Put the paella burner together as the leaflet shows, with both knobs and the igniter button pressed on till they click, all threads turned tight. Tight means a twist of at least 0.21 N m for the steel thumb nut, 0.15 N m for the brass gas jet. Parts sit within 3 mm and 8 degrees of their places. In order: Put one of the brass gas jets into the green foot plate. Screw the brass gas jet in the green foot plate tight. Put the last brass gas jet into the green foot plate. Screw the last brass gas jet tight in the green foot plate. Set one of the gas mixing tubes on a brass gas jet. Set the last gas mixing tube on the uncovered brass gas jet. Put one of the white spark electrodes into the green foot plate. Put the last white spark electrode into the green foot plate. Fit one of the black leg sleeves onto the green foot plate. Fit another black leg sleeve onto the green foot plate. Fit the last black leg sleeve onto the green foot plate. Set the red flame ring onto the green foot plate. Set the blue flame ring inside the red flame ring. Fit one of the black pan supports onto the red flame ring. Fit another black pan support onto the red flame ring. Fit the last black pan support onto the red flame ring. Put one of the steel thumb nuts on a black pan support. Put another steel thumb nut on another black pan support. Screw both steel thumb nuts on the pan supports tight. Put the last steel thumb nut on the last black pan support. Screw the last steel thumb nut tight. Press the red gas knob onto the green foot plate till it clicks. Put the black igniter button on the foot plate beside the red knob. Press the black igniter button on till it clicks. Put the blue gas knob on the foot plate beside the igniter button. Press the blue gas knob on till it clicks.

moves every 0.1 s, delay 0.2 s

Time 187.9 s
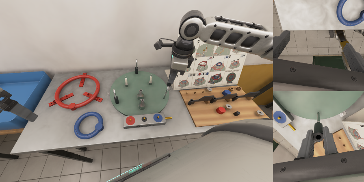C552 R538584332500600501524499597019e605535304 L410572284500600500599500486110e374538225 E478552

R500504500
R500504500
hold
hold
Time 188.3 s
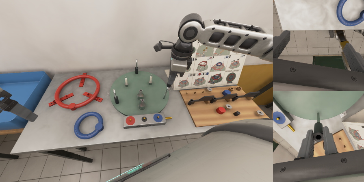C552 R538586332500600501524499597019e605536304 L410572284500600500599500486110e374538225 E478552

hold
R500512500
R500524500
R500528500
R500527500
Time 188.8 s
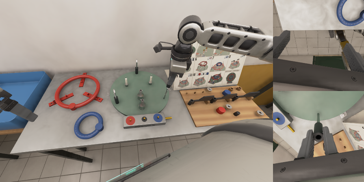C552 R538590332500600501524499597019e605537304 L410572284500600500599500486110e374538225 E478552

R500528500
R500527500
R500527500
R500526500
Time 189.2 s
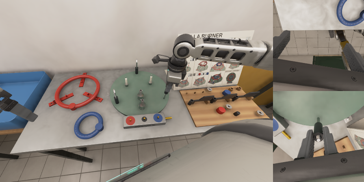C552 R538603332500600501524499597019e605541304 L410572284500600500599500486110e374538225 E478552

R500519499
R500510500
hold
hold
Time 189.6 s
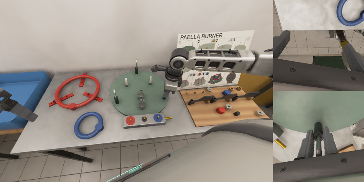C552 R538612331500600501524499597019e604543304 L410572284500600500599500486110e374538225 E478552

hold
R500500500500500500512
hold
hold
hold
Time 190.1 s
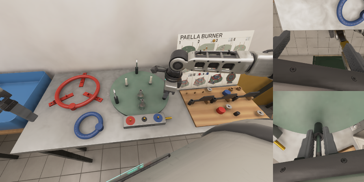C552 R538613332500600501524499597031e604543304 L410572284500600500599500486110e374538225 E478552

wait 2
R500492500 L497503508501499500460
R500481500 L493507516502497500460
R500470500 L489515526504496499460
R500462500 L486522534505495499461
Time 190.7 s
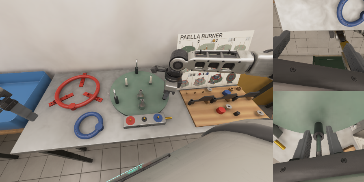C552 R538610332500600501524499597031e604542304 L409573286500600501599500487093e374539226 E478552

R499459500e502485501 L482529540506494500500
R497462500499501500507 L480533545507493500500
R488472502500505501500 L479534548507492500500
R476484504500509502500 L479535549507492500500
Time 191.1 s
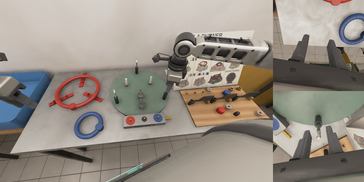C552 R538594332500600501525499597035e605537304 L403584301501600509600500495038e377544232 E478552

R462497505500514502500 L479535549507492501500
R452507506501518503500 L479535548507492501500
R446513508502521504500 L480534546508493501500e516511526
R444516508503522504500 L481533542507493501500e517509526
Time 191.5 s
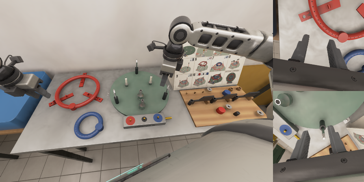C552 R522589334497600502544500590038e594540314 L392601325499598519600500509038e383551243 E478552

R443517508503522504500 L485527532506495501500
R442516508503522504500 L491520521504497501500
R443515508504522504500 L496510510502498501500
R444516508505522504500
